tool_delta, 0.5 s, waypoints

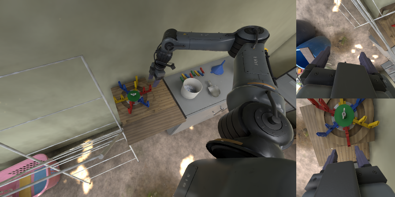R 30 607 453, -25 96 -10, -38 -1 92, 57. L -275 281 -176, 0 100 0, 58 0 82, 94. Base. Head -55 62. Camera 836, 0 88 47, 100 0 0

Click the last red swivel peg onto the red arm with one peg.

R471445450500489500537 L499500500 B500500500
